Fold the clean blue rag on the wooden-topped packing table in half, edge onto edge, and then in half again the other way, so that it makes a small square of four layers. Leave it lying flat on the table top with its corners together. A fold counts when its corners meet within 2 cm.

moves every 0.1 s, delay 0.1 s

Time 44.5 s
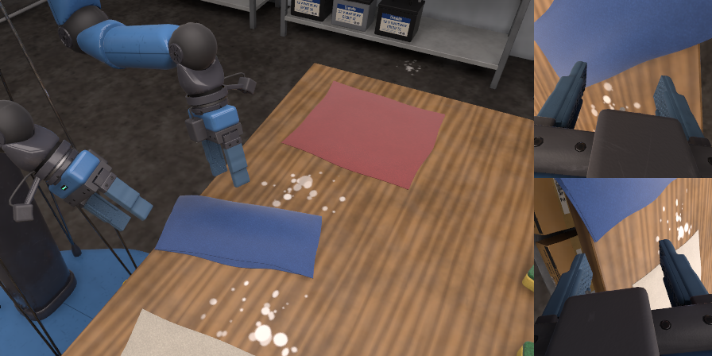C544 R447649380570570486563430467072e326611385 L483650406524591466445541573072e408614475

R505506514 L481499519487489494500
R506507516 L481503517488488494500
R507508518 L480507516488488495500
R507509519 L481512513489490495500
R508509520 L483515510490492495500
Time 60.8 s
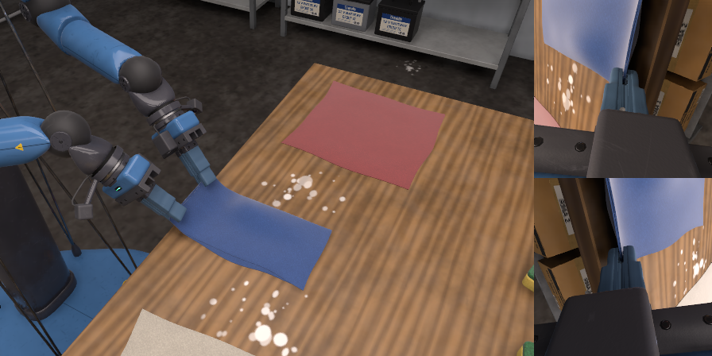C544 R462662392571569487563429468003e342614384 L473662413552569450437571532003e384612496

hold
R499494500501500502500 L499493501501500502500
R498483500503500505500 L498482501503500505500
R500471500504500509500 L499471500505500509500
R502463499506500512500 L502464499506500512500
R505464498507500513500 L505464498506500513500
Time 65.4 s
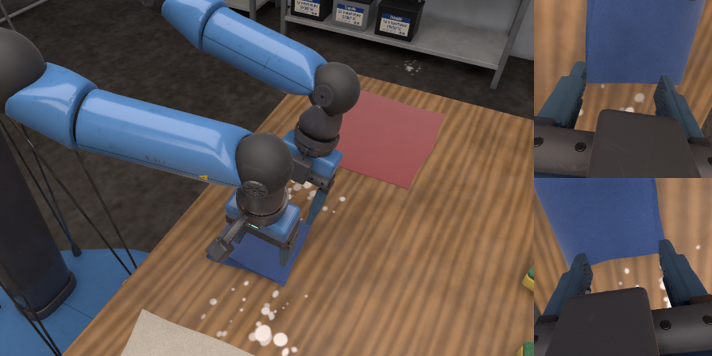C544 R498655369500597523588511454071e423575371 L510655390475596489413483545072e460578440

hold
R500497500 L500497500
R501487497500500499500 L502487501
R500477493 L505476505500500499500
R493471486499500498500 L508470514498500496500
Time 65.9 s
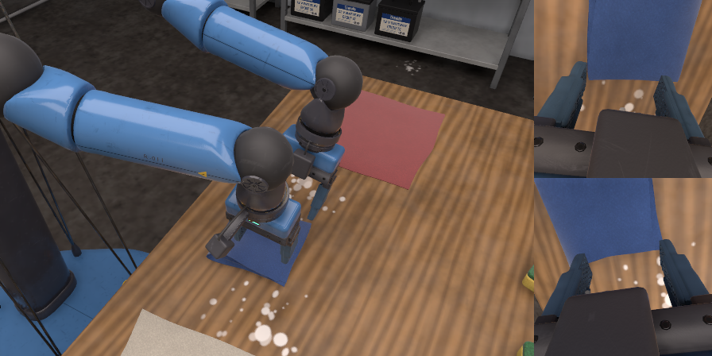C544 R499651368501597523588510454073e422577371 L510651390476596489412483545072e460578440

R486469479498500496500 L509470523497500494500
R480476477498500496500 L507476529497500493500
R480484478498500496500 L506483530496500493500
R482491481498499497500 L505491526497500495500
R486495485499499498500 L505495520498500496500
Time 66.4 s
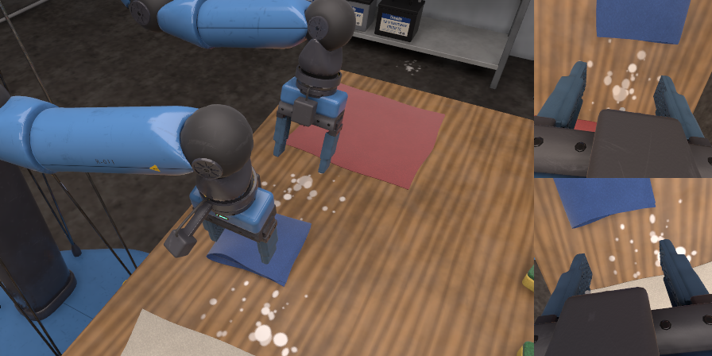C544 R491638358508598520589502454073e411589368 L514638402487598484411496546072e453590451

R492498491 L503498511
L501500504
L500500500500500500500
hold
hold
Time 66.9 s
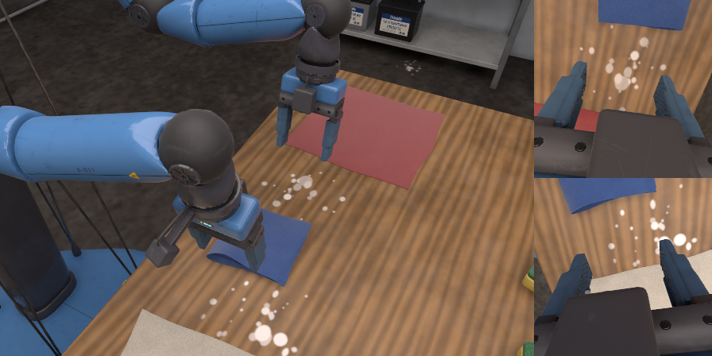C544 R488637354509598519589500455073e407592367 L516637408490598482411500546072e451593455

hold
hold
hold
hold
hold
hold
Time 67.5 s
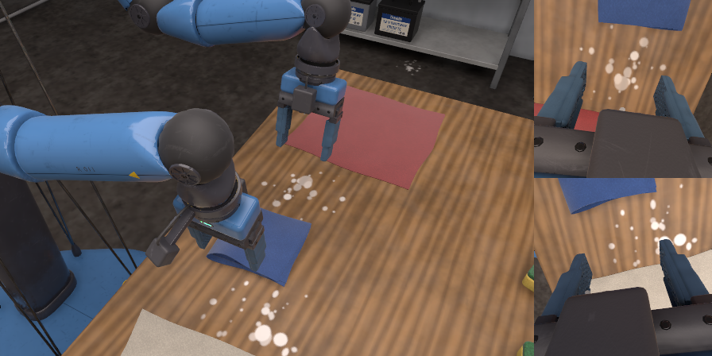C544 R488637354509598519589500455073e407592367 L516637408490598482411500546072e451593454

hold
hold
hold
hold
hold
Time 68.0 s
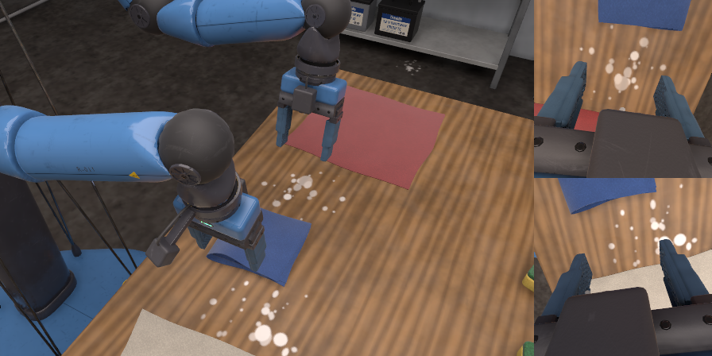C544 R488637354509598519589500455073e407592367 L516637408490598482411500546072e451593454

done
